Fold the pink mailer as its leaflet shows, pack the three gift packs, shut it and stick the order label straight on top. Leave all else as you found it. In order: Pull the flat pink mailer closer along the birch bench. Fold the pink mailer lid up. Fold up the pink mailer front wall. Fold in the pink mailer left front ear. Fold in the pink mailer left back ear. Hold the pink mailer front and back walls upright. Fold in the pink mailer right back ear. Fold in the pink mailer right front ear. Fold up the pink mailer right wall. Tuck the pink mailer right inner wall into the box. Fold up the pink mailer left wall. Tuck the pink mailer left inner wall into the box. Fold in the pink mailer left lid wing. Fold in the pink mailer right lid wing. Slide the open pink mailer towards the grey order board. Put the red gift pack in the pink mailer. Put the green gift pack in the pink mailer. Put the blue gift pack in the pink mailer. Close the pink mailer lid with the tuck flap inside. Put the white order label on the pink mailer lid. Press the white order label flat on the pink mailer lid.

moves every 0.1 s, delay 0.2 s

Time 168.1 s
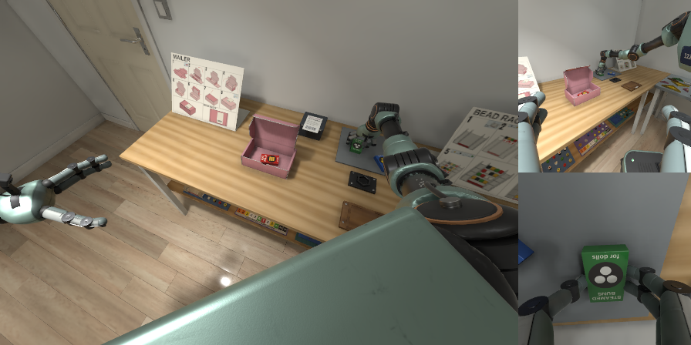C555 R623659405510597524409499541044t500470644i512532646m488531646e596590315 L416585299589520540541499409126t500584640i512417641m488417641e379591200 E478555

Rt500524492
R502500498
R502497498
R502484498
R499468498
R490458491498500502500
R477457482496500504500t500523493i500481496m500479495
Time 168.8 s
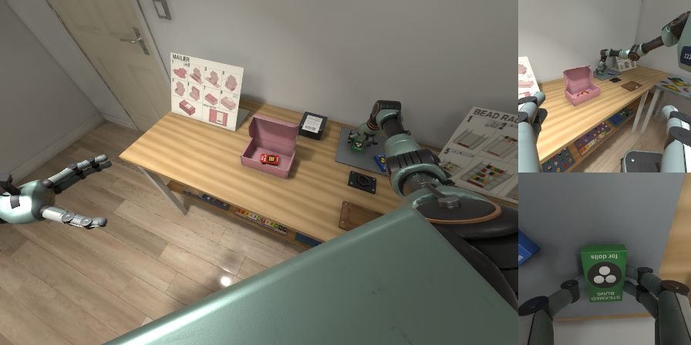C555 R623653404510597524409500541043t500470644i512530646m488530646e598589313 L416585299589521540541499409126t500584640i512417641m488417641e379591199 E478555

R465466473494499507500
R456477467492499509500
R452486464490500511500
R452489464490500511500t500521494i500482496m500481495
R451490464490500511500i500483496m500482495
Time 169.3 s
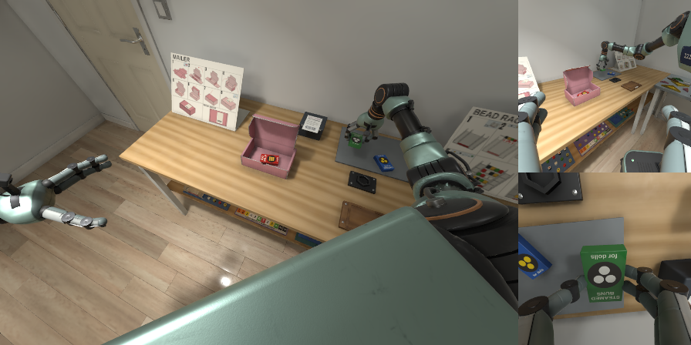C555 R605638391499599513409493541043t500470644i512530646m488530646e609588304 L416585299589521540541499409126t500584640i512417641m488417641e379591200 E478555

R452490464491500511500t500520494i500484496
R451491464491500511500t500519495m500483496
R451492463490500511500i500485497
R452493464490500511500
R450493463490500512500m500484496
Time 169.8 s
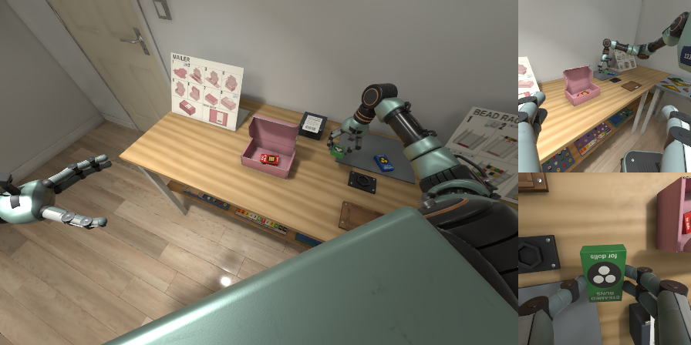C555 R579634372481598497411484543043t500469645i512530646m488530646e613588299 L416585299589521540541499409126t500584640i512417641m488417641e379592200 E478555

R451493464491500511500
R452493464491500511500
R451493464490499511500
R451493464490499511500
R451493465491500511500
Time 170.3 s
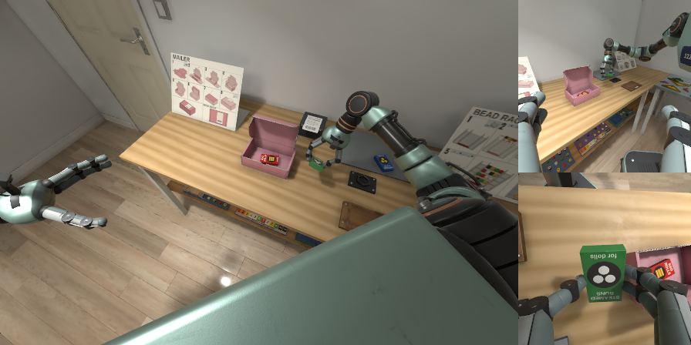C555 R553631353463591481414475546044t500469645i512530647m488530646e611594296 L416585299589521540541499409126t500584640i512417641m488417641e379592200 E478555

R454493466492500510500
R472495479495500506500t500518495i500486497m500485496
R490498492
R500499499499500501500
hold
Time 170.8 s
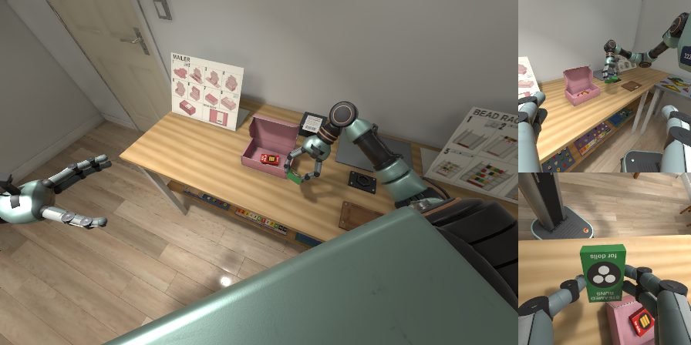C555 R534628340452583471418470548044t500469645i512530647m488530646e605603293 L416585299589520540541499409126t500584640i512417641m488417641e379592200 E478555

R501499499500500501500t500519495 B499500500
B490498500
B476495499
B464492499
B461492499
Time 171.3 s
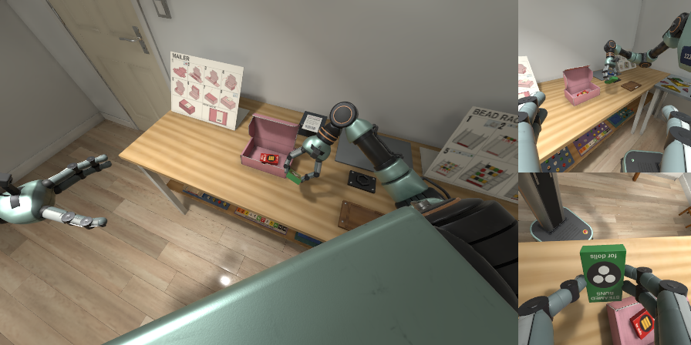C555 R535628339452582470418470549044t500469645i512530647m488530646e607602290 L417586299589520540541499409126t500584640i512417641m488417641e381591197 E478555

B468493499
B483497499
R496502506
hold
hold
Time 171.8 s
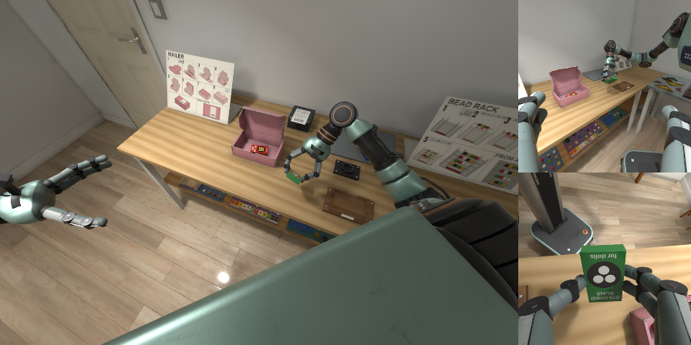C555 R534628341451582471418468548044t500469645i512530647m488530646e603603295 L416584300589521540541500409126t500584640i512417641m488417641e378592202 E478555

hold
hold
hold
hold
hold
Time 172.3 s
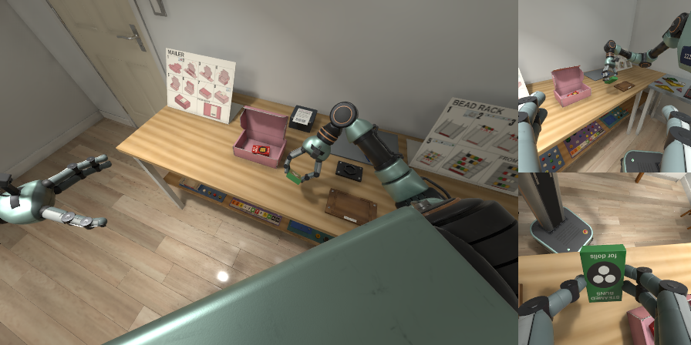C555 R534628340451582471418469548044t500469645i512530647m488530646e605603294 L416585299589521540541500409126t500584640i512417641m488417641e379591200 E478555

hold
hold
R501507514513496494500
R500516530525492488500
R500518538530490485500
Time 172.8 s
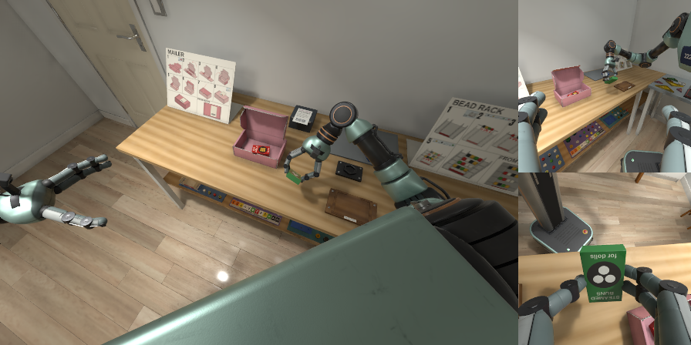C555 R534630342455586475416468545044t500469645i512530647m488530646e603604293 L416585299589521540541500409126t500584640i512417641m488417641e379591200 E478555

R501515539530490482500
R505511536527491479500
R507508532524493478500
R497506530520495480500
R483504529515497482500
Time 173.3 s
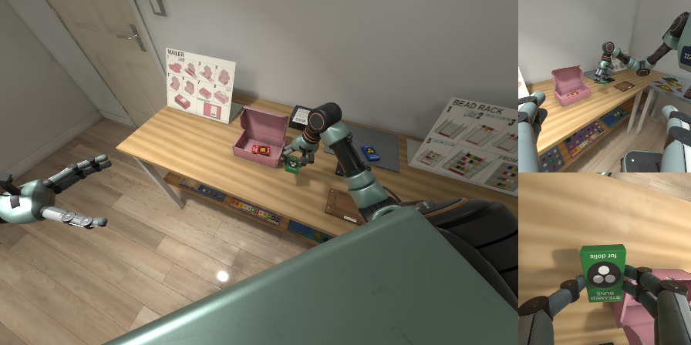C555 R537638363486598516403483516044t500469645i512530647m488530646e581617292 L416585299589521540541499409126t500584640i512417641m488417641e379591200 E478555

R467502527509498487500
R455502525505499493500
R449502525
R448502526
R455504532
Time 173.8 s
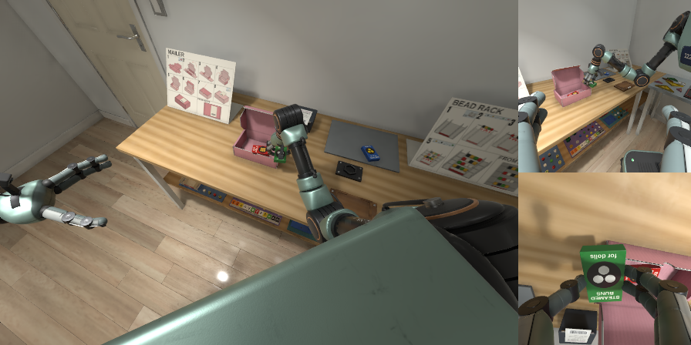C555 R520640378503595530401500512044t500469645i512530647m488530646e545620294 L417585299589520540541499409126t500584640i512417641m488417641e380591200 E478555

R465508539
R481520538
R495534533
R503536520
R503525507
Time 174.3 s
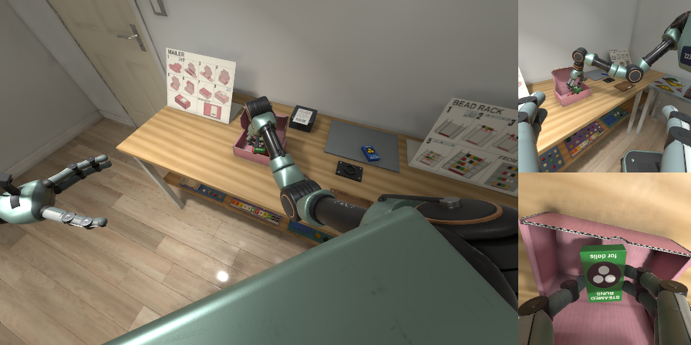C555 R504649396504595530401501512044t500469645i512530647m488530646e533609306 L417585299589520540541499409126t500584640i512417641m488417641e380591199 E478555

R502513500
hold
R501501499
hold
Rt500516496i500488497m500487497
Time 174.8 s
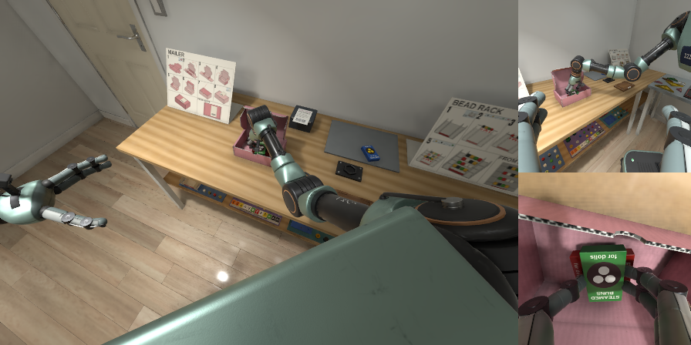C555 R504656398503595531401500512044t500469645i512530646m488530646e534609307 L417585299589520540541499409126t500584640i512417641m488417641e379591200 E478555

Rt500507499i500494499m500494499
Rt500499500i500501500m500501500
Rt500499500i500502500m500502500
Rt500498500i500503501m500503500
Rt500497500i500504501m500504500
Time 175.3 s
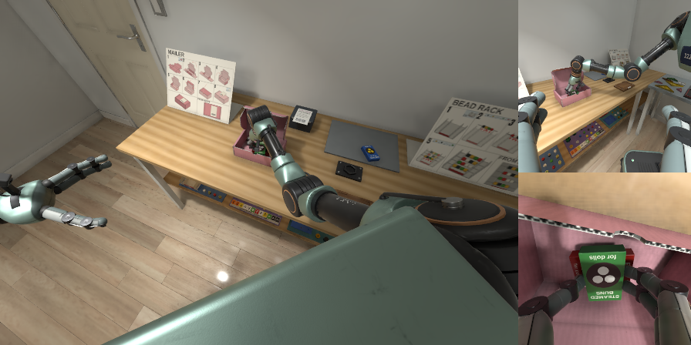C555 R504656398503595531401499512047t500466645i512531646m488531647e534608307 L417585299589520540541499409126t500584640i512417641m488417641e379591200 E478555

Rt500491500i500512500m500510500
Rt500481500i500523500m500517500
Rt500477500i500534498m500524500
Rt500480500i500535497m500523500
Rt500487500i500518499
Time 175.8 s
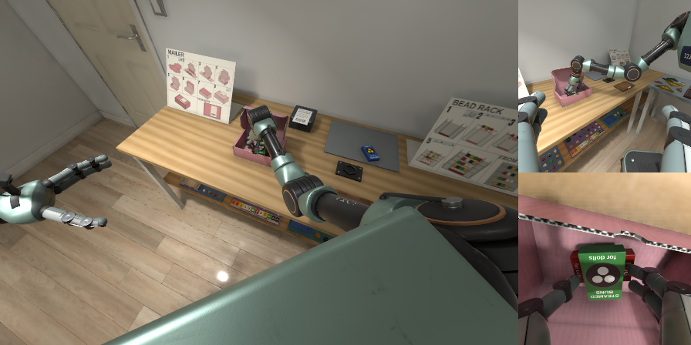C555 R504656398503595531401500511081t500450646i512549647m488547647e534609307 L417585299589520540541499409126t500584640i512417641m488417641e379591200 E478555

Rt500493500i500503501
Ri500495502
hold
hold
Ri500498500
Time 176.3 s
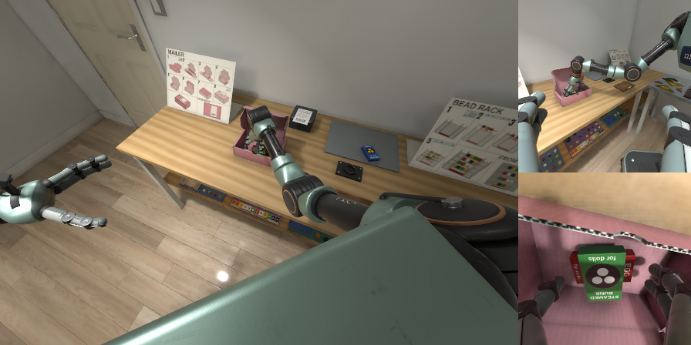C555 R504656398503595531401500512109t500437646i512564647m488562647e534609307 L417585299589520540541499409126t500584640i512417641m488417641e379591200 E478555

hold
R501490499
R501478498
R500467486
R500462468
R515471458
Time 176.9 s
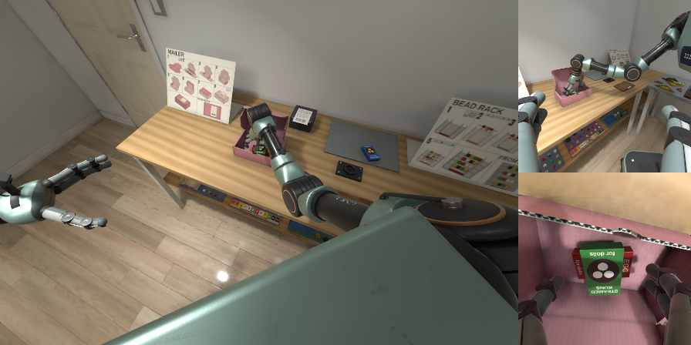C555 R504650397503595531401500511109t500436646i512562647m488562647e533609306 L417585299589520540541499409126t500584640i512417641m488417641e379591199 E478555

R536483457
R552493463
R559496469
R562498479499504500500
R566499487499510500500
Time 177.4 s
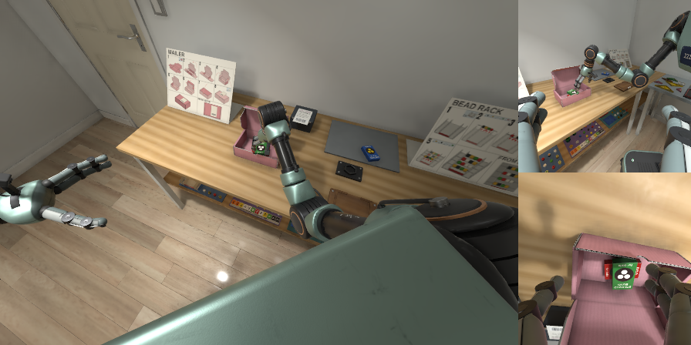C555 R519639378503595532401499511109t500436646i512562647m488562647e548621293 L417585299589520540541499409126t500584640i512417641m488417641e380591200 E478555

R566500496499514500500
R566501501498517500500
R567501506498520500500
R565501509499522501500
R563501511500523501500
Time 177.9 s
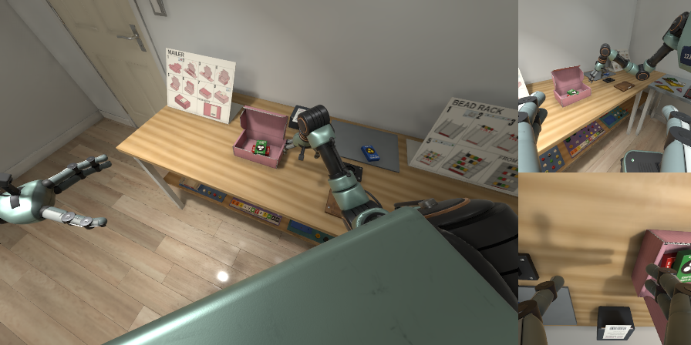C555 R553639374510595529406500533109t500436646i512562647m488562647e586614294 L416585299589520540541499409126t500584640i512417641m488417641e379591200 E478555

R563501512499523501500
R565502513499524501500
R563502514500524500500
R564502515500525500500
R562501516499525501500
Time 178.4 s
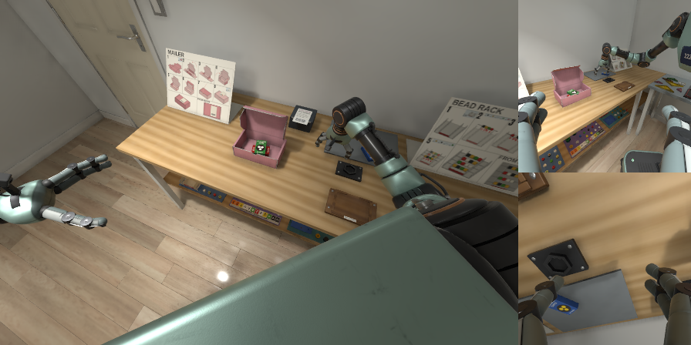C555 R587641381519596521428499570109t500436646i512562647m488562647e607598297 L416585299589521540541499409126t500584640i512417641m488417641e379591200 E478555

R563501516499525500500
R561502515500525500500
R557502514500523500500
R547501512500519500500
R543501511500517499500
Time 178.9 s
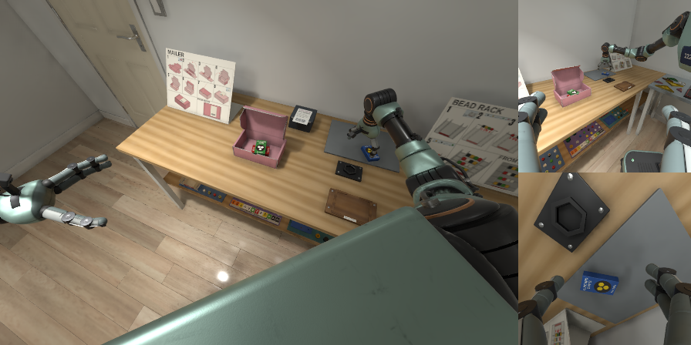C555 R620642389524597509467499594109t500436646i512562647m488562647e606590306 L416585299589521540541499409126t500584640i512417641m488417641e379591200 E478555

R528501506500511499500
R510500502
hold
R499498499
hold
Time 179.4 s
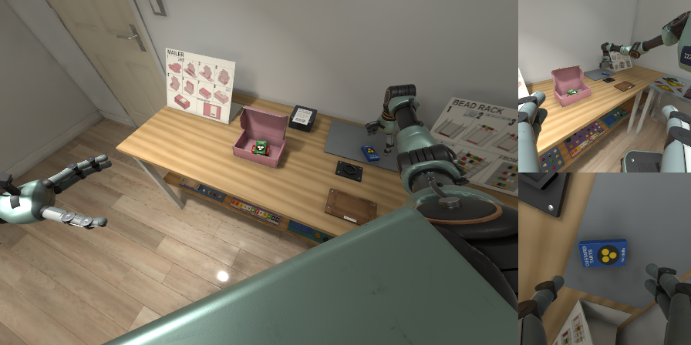C555 R635643393525597503488500599109t500436646i512562647m488562647e601585314 L416585299589521540541499409126t500584640i512417641m488417641e379591199 E478555

hold
R500513498t500501500i500499500
R500526497t500506501i500495501m500496501
R499533497500501500500t500502500i500498500m500498500
R499529499t500507501i500495501m500495501
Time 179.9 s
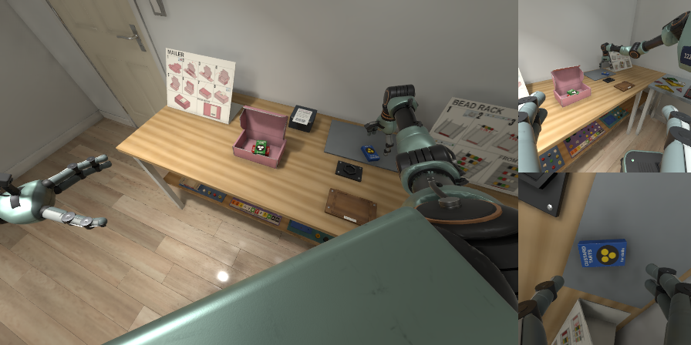C555 R636647393526597503487500599108t500437646i512562647m488562647e600587314 L416585299589521540541499409126t500584640i512417641m488417641e379591200 E478555

R499523499t500499499i500501499m500500499
R500514499
R500506499
Rt500498500m500501500
Ri500502500
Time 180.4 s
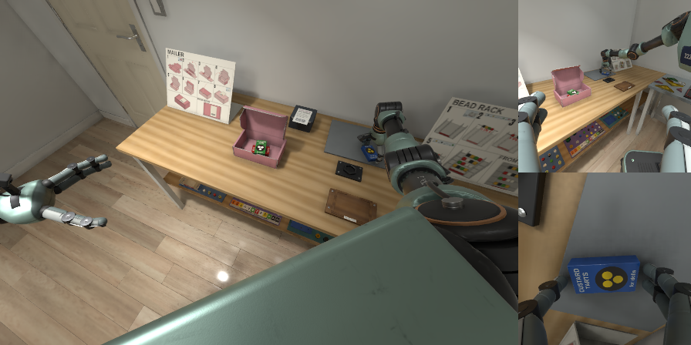C555 R636659393526597503488500599102t500440645i512559646m488560647e596588316 L416585299589521540541499409126t500584640i512417641m488417641e379591200 E478555

hold
Rt500505500i500495500m500495500
Rt500513500i500487500m500488500
Rm500488500
Rt500509500i500487501m500488500
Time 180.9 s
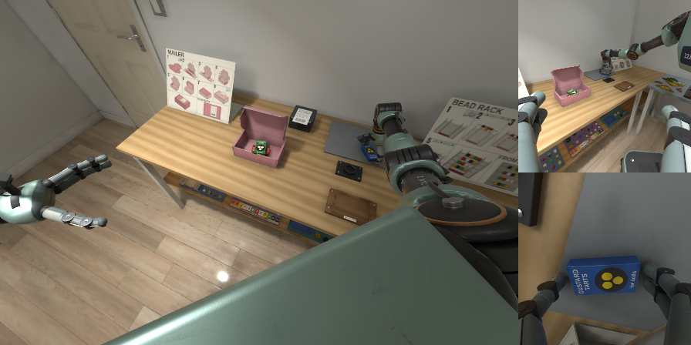C555 R635659393526597504488499599097t500443646i512557646m488556647e595588317 L416585299589521540541499409126t500584640i512417641m488417641e379592200 E478555

Rt500505500i500493501m500495500
Rt500492500i500493501m500501500
Rm500501500
hold
hold
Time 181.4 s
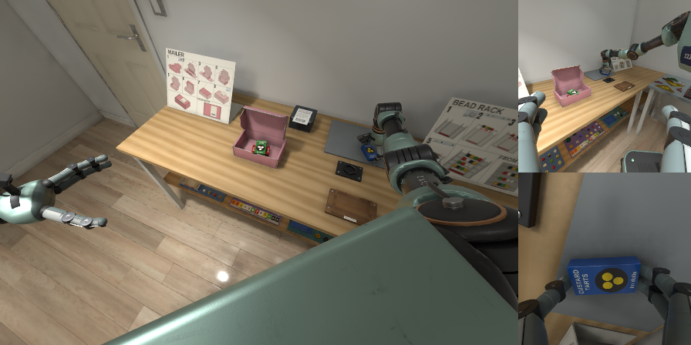C555 R635659393526597504488499599089t500445646i512552646m488550647e596588317 L416585299589521540541499409126t500584640i512417641m488417641e379591200 E478555

hold
Rt500499500
Rt500510500i500495500m500496500
Rt500522500i500486501m500487500
Rt500532497i500478499m500479498
Rt500529496i500475499m500478498
Rt500527496i500476498m500475497
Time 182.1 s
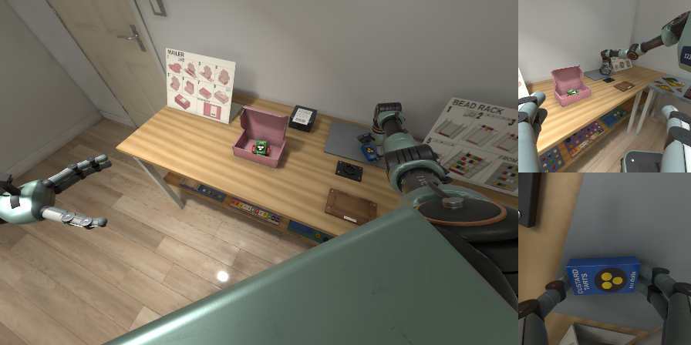C555 R635659393525597504488499599079t500452646i512549647m488548647e596588316 L416585299589521540541499409126t500584640i512417641m488417641e379591200 E478555

Ri500476498m500474497
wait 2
R501500496t500525497i500478499m500476498
R501497496t500523497i500479499m500477498
R501483497i500480499m500478498
R499468498499499500500t500522498i500482499m500479498
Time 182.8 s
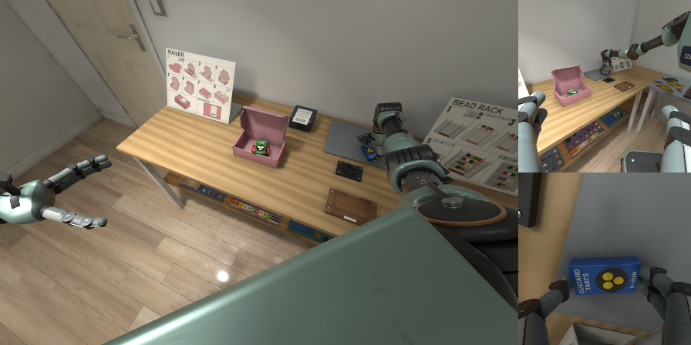C555 R635659393525597504488499599078t500452646i512547647m488547647e596588316 L416585299589521540541499409126t500584640i512417641m488417641e379591200 E478555

R490462496500495500500t500521498i500483499m500480498
R479464493500490500500
R467470490500484499500t500520498i500484499m500481498
R456481487501479500500
R447489484501475500500
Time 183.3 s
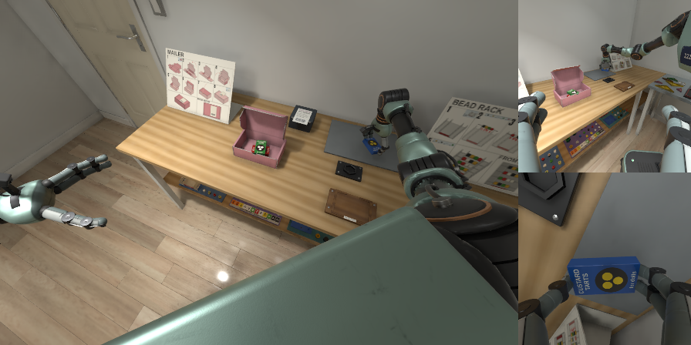C555 R627643391526596507475500597078t500452646i512547647m488547647e605589307 L416585299589521540541499409126t500584640i512417641m488417641e379591200 E478555

R442494483500473500500
R440496483500471500500t500520498i500485499m500482499
R440497484500471500500t500519498
R440497484500471501500
R440498484501471501500
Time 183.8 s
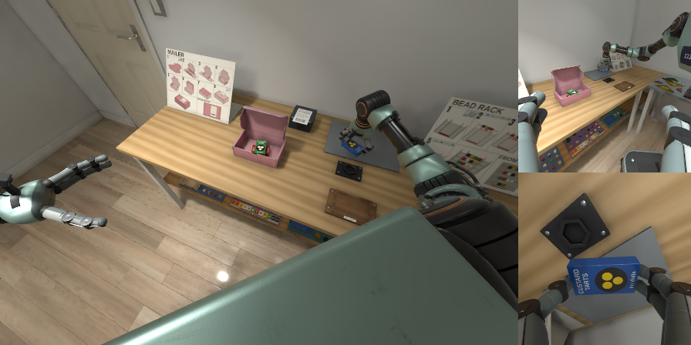C555 R598639383521596520432500573078t500451645i512547647m488547647e611593297 L416585299589521540541499409126t500584640i512417641m488417641e379592200 E478555

R440498484501471500500
R442498484500472500500
R442498485500472500500
R440499484501471500500t500519499i500486499m500484499
R440499484501471500500
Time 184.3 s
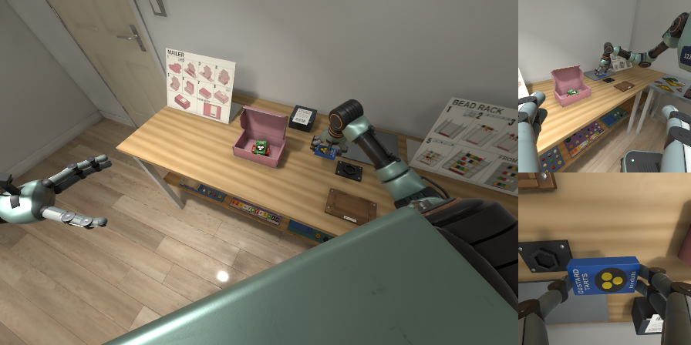C555 R566639375508596528404499529078t500451645i512547647m488546647e601606293 L416585299589521540541499409126t500584640i512417641m488417641e379592200 E478555

R442498485501471500500
R452498487501476500500
R474499492500487500500
R493499497500496500500
hold
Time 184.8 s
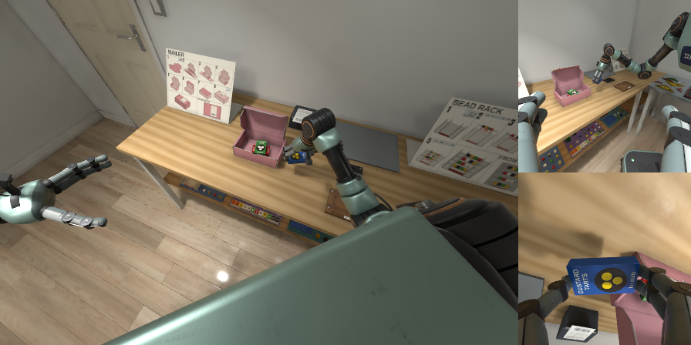C555 R540638368495595531401500485078t500451645i512547646m488546647e579619290 L417585299589520540541499409126t500584640i512417641m488417641e380591200 E478555

hold
hold
hold
R502499500
hold
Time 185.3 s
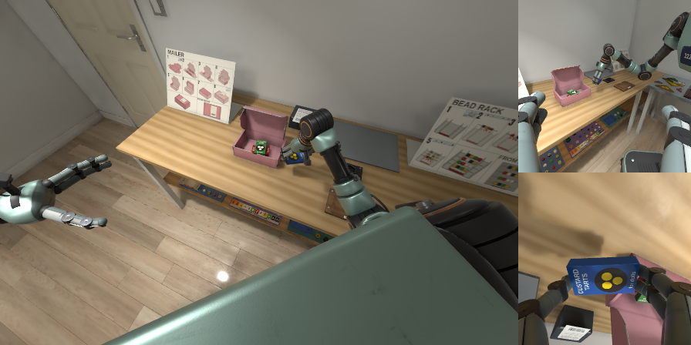C555 R540638368495595530401500485078t500451645i512547646m488546647e579619290 L416585299589521540541499409126t500584640i512417641m488417641e379591200 E478555

hold
hold
hold
R481501508500504500500
R461502517500509500500
R450502521500511500500
